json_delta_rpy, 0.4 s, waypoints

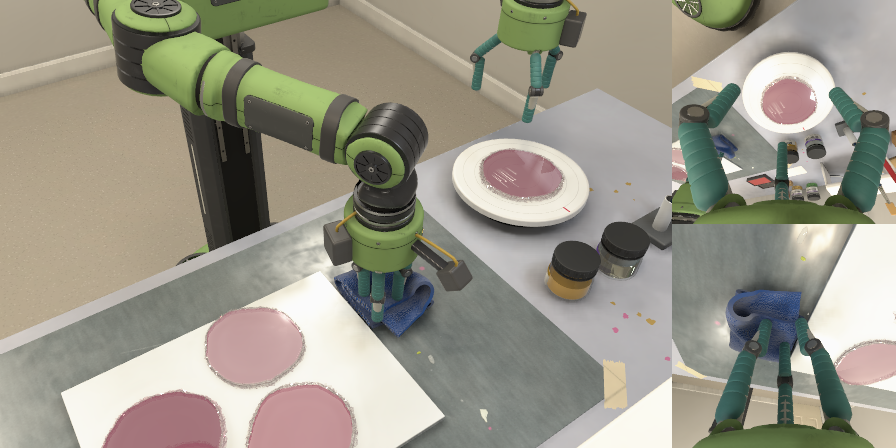R 614 -107 881, -3 4 -100, 74 -67 -5, 33. L 488 216 982, 0 0 -100, 0 100 0, 102. Camera 997 -416 1451, -62 40 -68, 54 84 0

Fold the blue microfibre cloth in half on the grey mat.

{"right": {"position": {"x": 0.0, "y": -0.2, "z": -1.8}, "grip": 0.22}, "left": {"position": {"x": 0.1, "y": 0.0, "z": -0.1}}}
